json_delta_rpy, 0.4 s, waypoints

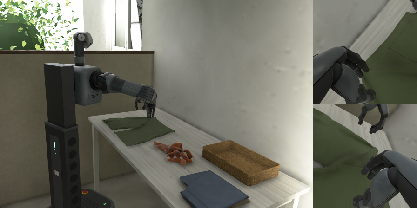R 486 -264 919, -2 -1 -100, 82 57 -2, 50, tips 17 13 124, 27 80 125, 6 80 125, -16 81 121. L 628 -66 923, -1 0 -100, -71 70 1, 40, tips 17 -19 124, 26 -75 125, 6 -75 125, -15 -75 121. Base. Camera -1034 -1388 1548, 79 55 -27, 58 -81 4

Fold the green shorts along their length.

{"right": {"position": {"x": 0.3, "y": 0.0, "z": -39.7}, "thumb": {"thumb_x": 0.0, "thumb_y": 0.3, "thumb_z": 0.0}, "index": {"index_x": -0.2, "index_y": 0.1, "index_z": 0.0}, "middle": {"middle_x": 0.0, "middle_y": -0.2, "middle_z": 0.3}, "ring": {"ring_x": -0.4, "ring_y": -0.2, "ring_z": 0.0}}, "left": {"position": {"x": -0.2, "y": 0.6, "z": -40.0}, "thumb": {"thumb_x": -0.1, "thumb_y": -0.3, "thumb_z": 0.0}, "index": {"index_x": -0.1, "index_y": -0.5, "index_z": 0.3}, "middle": {"middle_x": 0.0, "middle_y": 0.1, "middle_z": 0.0}, "ring": {"ring_x": -0.5, "ring_y": -0.3, "ring_z": 0.0}}}
